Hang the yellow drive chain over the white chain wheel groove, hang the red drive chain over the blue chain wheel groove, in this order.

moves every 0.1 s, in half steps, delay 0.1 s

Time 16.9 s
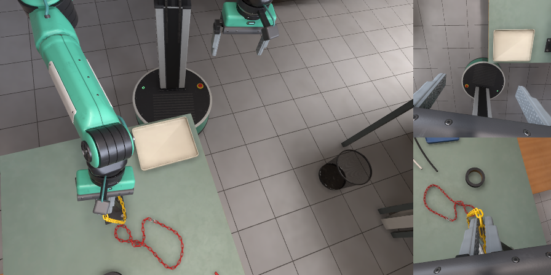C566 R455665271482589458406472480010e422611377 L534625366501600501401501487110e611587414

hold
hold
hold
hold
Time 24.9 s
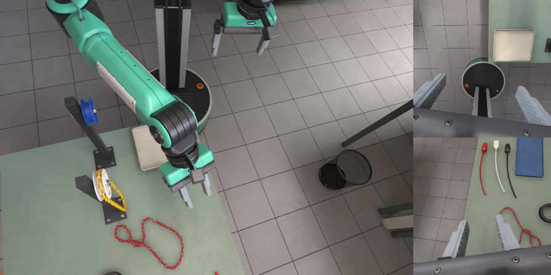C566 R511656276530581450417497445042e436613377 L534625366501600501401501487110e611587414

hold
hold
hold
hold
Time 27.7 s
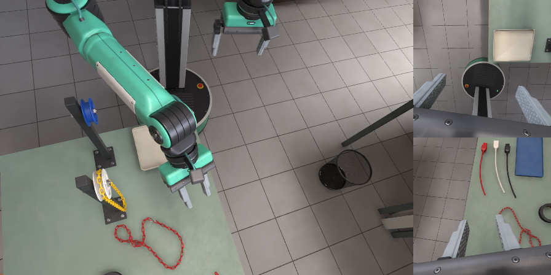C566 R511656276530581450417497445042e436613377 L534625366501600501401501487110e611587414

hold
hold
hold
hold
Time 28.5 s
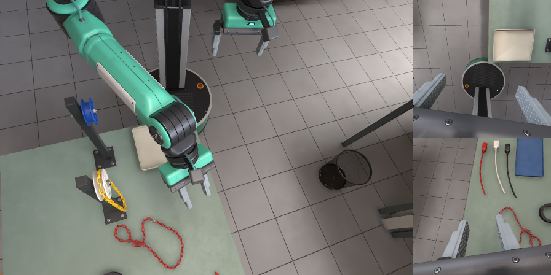C566 R511657276530581450417497445042e436614377 L534626366501600501401501487110e611587414

R497524504e510530501 L498526500e496530497
R498532504e512538501 L498532502e498538496
R498540504e512544503 L498538502e498544496
R498546504e512548501 L498546504e498548496
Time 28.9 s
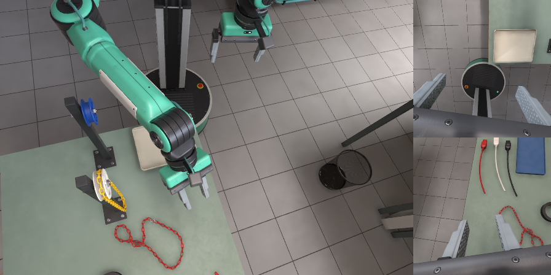C566 R511663276530581450417497445042e436620377 L534633366501600501401501487110e611593414

R498550504e512552501 L498552502e498552496
R498550504e512552501 L498550502e498552496
R497546504e512550501 L498546502e498550496
R496540502e512546501 L498542504e498546496
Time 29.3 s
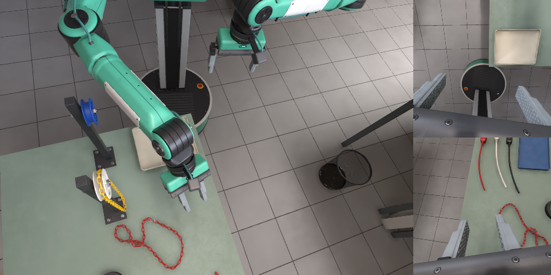C566 R511675276530581450417497445042e436630377 L534644366501600500401501487110e612603414

R497538504e512544501 L498540504e498544496
R498536504e512542501 L498538502e498542496
R498536504e512540501 L498536502e496540497
R498538504e512542501 L498538502e496544497
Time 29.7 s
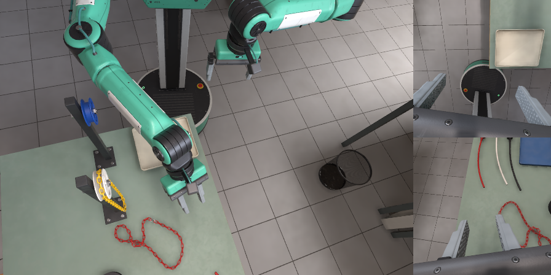C566 R511683276530581450417497445042e436639377 L534653366501600500401501487110e612612414

R498542504e512548501 L498542502e498548496
R498540502e512546501 L498540502e498546496
R498540502e512546501 L498542502e498544496
R497538504e510544501 L498540502e498544496
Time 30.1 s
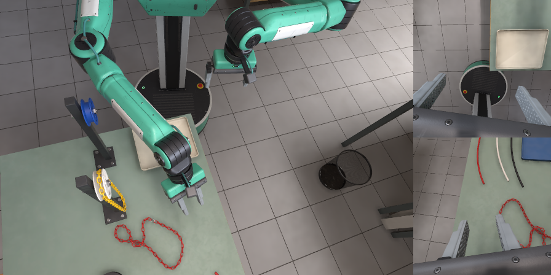C566 R511692276530581450417497445042e436648377 L534662366501600500401501487110e612621414

R497534504e510540501 L498536502e498540496
R498530504e510536501 L497530504e498536498
R498538504e512542501 L497536504e498542498
R498540504e510546501 L498540502e498546496
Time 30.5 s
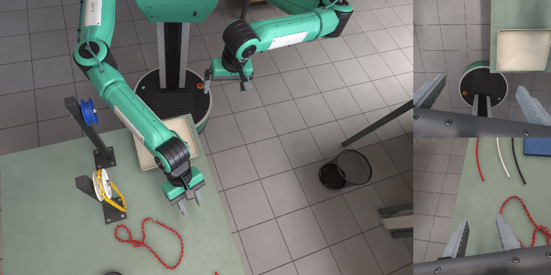C566 R511700276530581450417497445042e436656377 L534670366500600500401501487110e612629414

R498538502e510544501 L500540500e498544496
R498536502e510542501 L498538502e498542498
R498540504e510546501 L498540504e498546498
R497542504e510548501 L498542502e498548496
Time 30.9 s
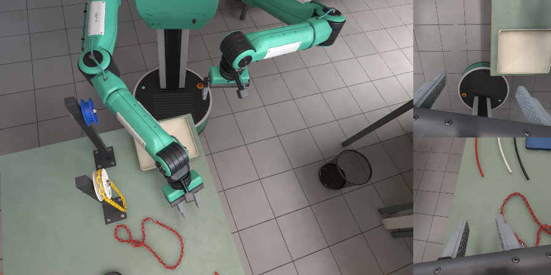C566 R511709276530581450417497445042e436665377 L534679366500600500401501487110e612638414

R496540502e510544501 L498540502e498544496
R498536502e510542501 L498538502e498542496
R498538504e510544501 L498540502e498544498
R498540504e510546501 L498540502e498546498
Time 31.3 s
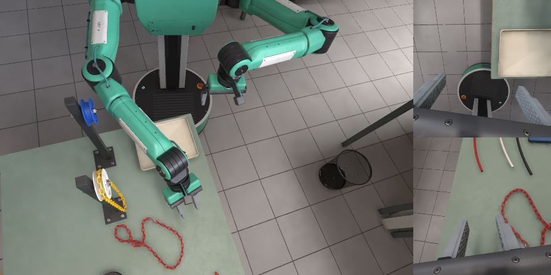C566 R511718276530581450417497445042e436674377 L534688366501600500401501487110e612647414

R498542502e510548501 L498542502e498548496
R498540502e510546501 L498540502e498546496
R498542504e510546501 L498542502e498546498
R498542504e510546501 L498544502e498546498
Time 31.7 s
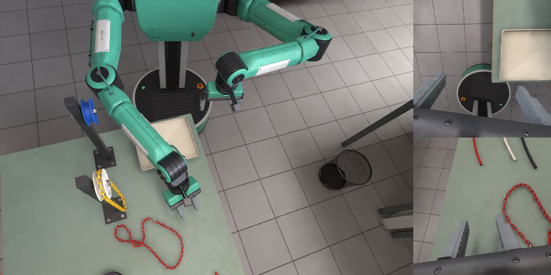C566 R511728276530581450417497445042e436683377 L534697366501600501401501487110e612656414

R498542504e510548501 L498544502e498548498
R498542502e510548501 L498542502e498548496
R498540502e510546501 L498540502e498546496
R498538502e508544501 L498540502e498544498
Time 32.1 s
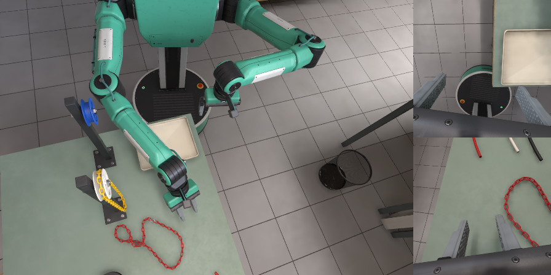C566 R511737276530581450417497445042e436693377 L534707366501600501401501487110e611666414

R498534504e508542501 L498534502e498542498
R498528504e508538501 L498528502e496538498
R498518502e510530501 L498520502e498528498
R496512502 L498512502e498520496
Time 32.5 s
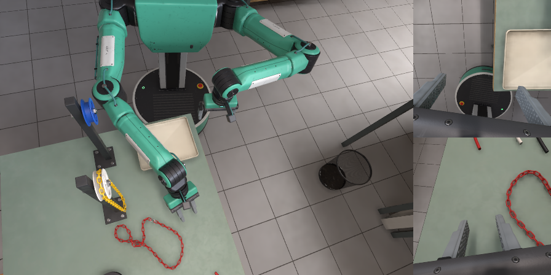C566 R511744276530581450417497445042e436701377 L534714366500600501401501487110e611674414

L498504502
hold
hold
R481508496498498500500
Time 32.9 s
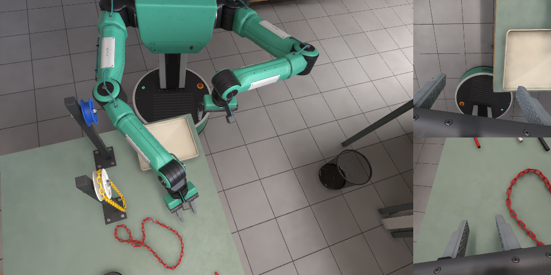C566 R511745276530581450417497445042e436703377 L534715366501600500401501487110e611676414

R463516490498496500500
R446524484500496502500
R439526481500496502500
R437528481498496502500
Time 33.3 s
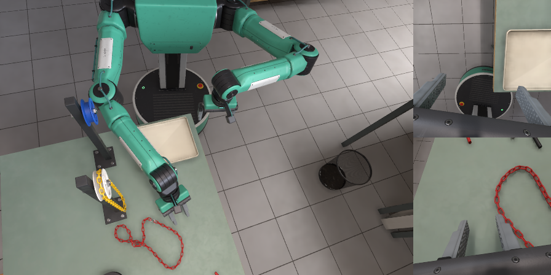C566 R503750273530581450418495443042e433705377 L534715366501600500401501487110e611676414

R441528481498496500500
R454532483498496500500
R468534486
R487532490
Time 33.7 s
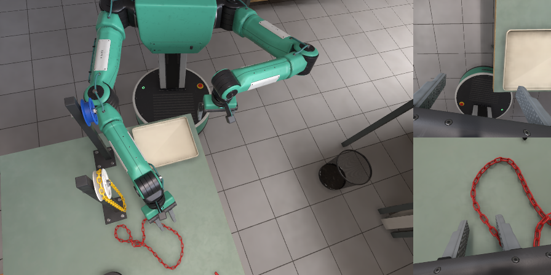C566 R492757269532581450420494440042e427709377 L534715366501600500401501487110e611676414

R497530492
R504524498
R502514500
hold
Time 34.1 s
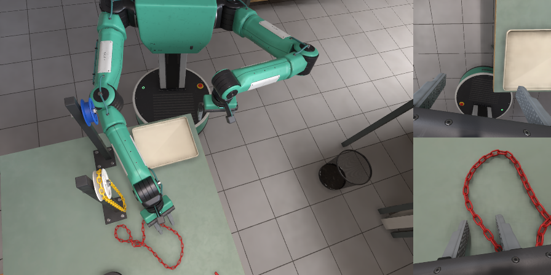C566 R491763267531581450420494440042e431712378 L534715366501600501401501487110e611676414

hold
R498500502500500500460
R498500502500500500460
R498500504500500502460
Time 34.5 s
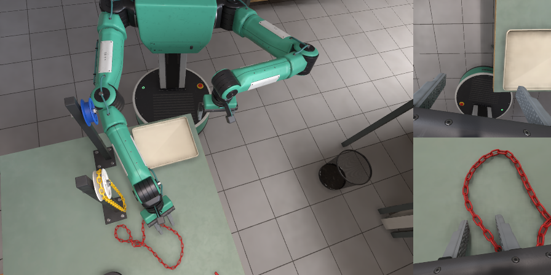C566 R491763267532581450420495440030e432712378 L534715366501600500401501487110e611676414

hold
hold
hold
hold
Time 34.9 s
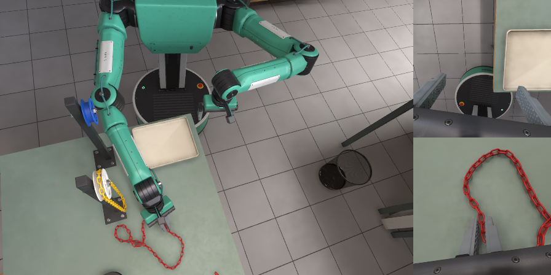C566 R491763267531581450420494440011e432712378 L534715366501600501401501487110e611676414

hold
hold
hold
hold
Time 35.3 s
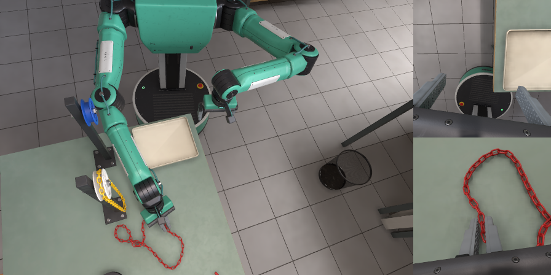C566 R491763267531581450420494440011e432712378 L534715366501600501401501487110e611676414

hold
hold
hold
hold
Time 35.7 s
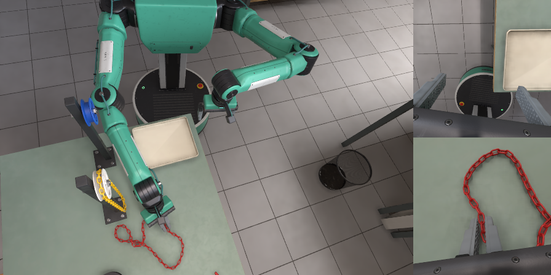C566 R491763267531581450420494440011e432712378 L534715366501600500401501487110e611676414

R503480510498502498500
R508460515498504498500
R512438519498506498500
R519428524500508498500
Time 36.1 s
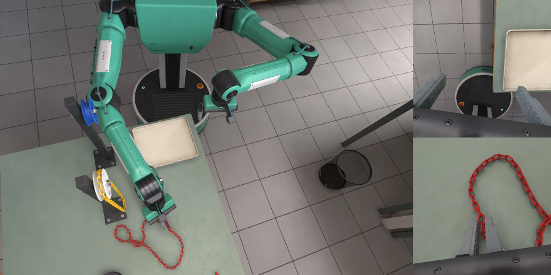C566 R492758268530580449419494442011e429711378 L534715366501600501401501487110e611676414

R527420525498508500500
R531416526498508500500
R540410527498510498500
R542404529500512498500
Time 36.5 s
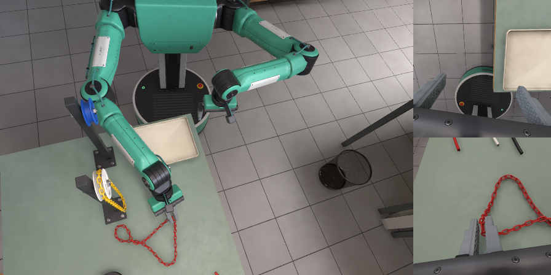C566 R499741273528579446415493447011e427702377 L534715366501600501401501487110e611676414

R538404528500510498500
R529402527498510498500
R519398526498512496500
R509394523500512496500
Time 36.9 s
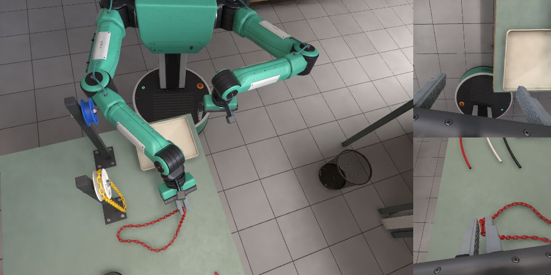C566 R506721278524578443411494454011e430692377 L534715366501600501401501487110e611676414

R499394522500510496500
R497394523500510496500
R493392523499512494500
R491394525499514494500
